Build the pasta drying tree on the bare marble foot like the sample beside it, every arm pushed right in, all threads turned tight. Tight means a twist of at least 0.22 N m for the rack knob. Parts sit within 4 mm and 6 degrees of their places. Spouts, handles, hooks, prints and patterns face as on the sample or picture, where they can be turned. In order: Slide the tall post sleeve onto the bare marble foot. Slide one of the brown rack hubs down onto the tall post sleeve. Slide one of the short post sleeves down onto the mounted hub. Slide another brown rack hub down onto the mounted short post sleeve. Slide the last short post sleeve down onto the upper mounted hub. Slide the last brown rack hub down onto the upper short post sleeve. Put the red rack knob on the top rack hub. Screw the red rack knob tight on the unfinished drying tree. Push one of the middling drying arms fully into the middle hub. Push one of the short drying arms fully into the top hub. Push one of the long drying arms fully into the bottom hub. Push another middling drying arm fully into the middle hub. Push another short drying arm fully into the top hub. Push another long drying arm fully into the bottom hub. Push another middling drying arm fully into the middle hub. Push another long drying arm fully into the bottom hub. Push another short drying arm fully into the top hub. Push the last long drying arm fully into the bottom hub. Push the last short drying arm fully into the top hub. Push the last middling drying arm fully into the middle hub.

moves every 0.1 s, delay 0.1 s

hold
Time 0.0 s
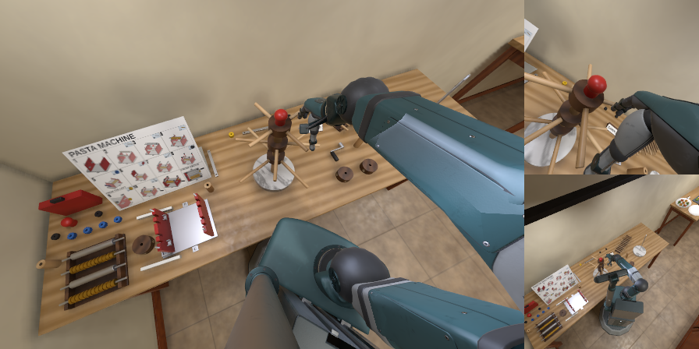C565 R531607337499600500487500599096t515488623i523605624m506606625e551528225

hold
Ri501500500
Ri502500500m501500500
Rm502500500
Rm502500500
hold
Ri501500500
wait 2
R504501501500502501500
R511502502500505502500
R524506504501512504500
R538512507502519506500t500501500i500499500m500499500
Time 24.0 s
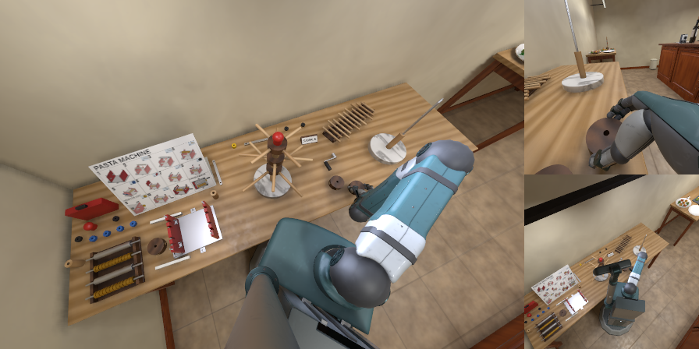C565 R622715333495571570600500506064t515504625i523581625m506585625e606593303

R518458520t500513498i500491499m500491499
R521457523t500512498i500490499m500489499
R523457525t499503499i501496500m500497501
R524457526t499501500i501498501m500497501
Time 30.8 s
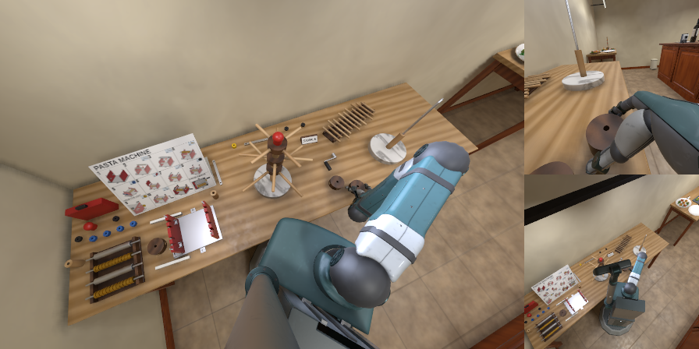C565 R621718333495571571600500507086t515495625i523594628m507598625e606596303

Ri500504498
Ri500504498
Rt500504500i500505498m500495500
R500499499
Rm500495500
Rt500503500m500495500
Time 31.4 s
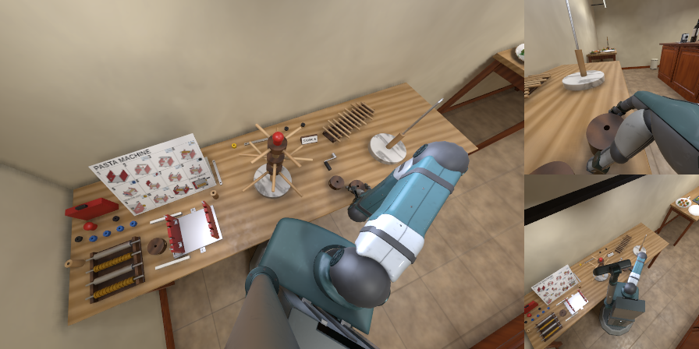C565 R621718333495571571600500507081t515499625i523595627m507594625e606597303

Rt500503500m500495500
Rt500503500m500495500
Rt500503500i501509498m500495500
Rt500503500m500495500
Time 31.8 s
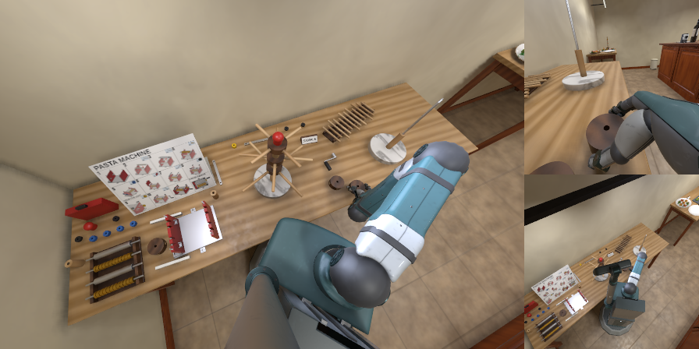C565 R621718333495571571600500507076t516502625i523595627m507589625e606597303

Rm500495500
Rt500503500i500504499m500495500
Rt500502500i500501500m500499500
Rt500508500i500497501m500497499
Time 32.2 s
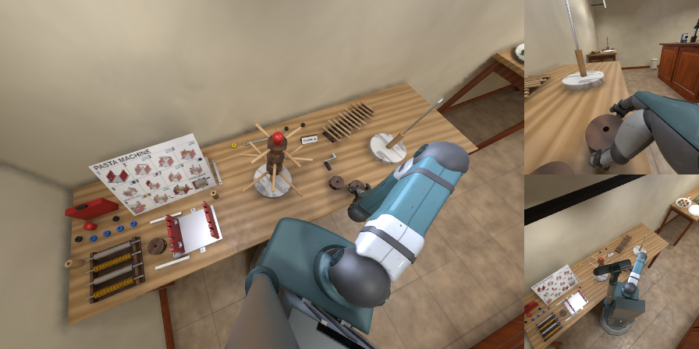C565 R621718333495571571600500507075t516504625i524602626m507585625e606597303

Rt500515500i499494502m500494499
Rt500515500i499494502m500492499
Rt500514499i500495501m500490498
hold
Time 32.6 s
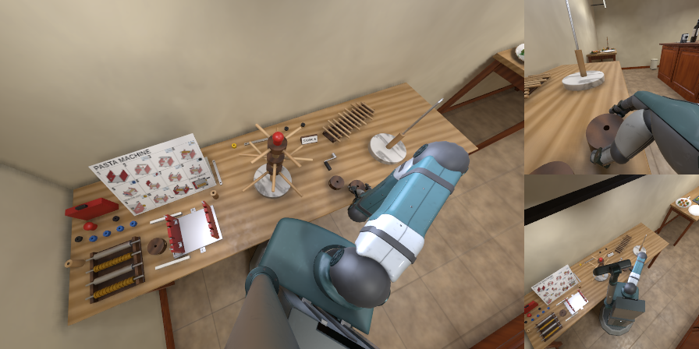C565 R621718333495571571600500507070t516507625i523597627m507587625e606597303

Ri500499500m500489498
R500499500i500501499m500488498
R500497500t500513499m500487498
R500495500
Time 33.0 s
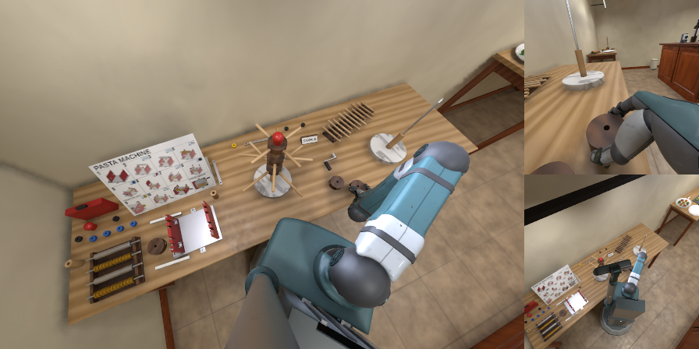C565 R621718333495571571600500507067t516508624i523591628m507586625e606596303

R500492499
R500489499
R500485500
R500484500
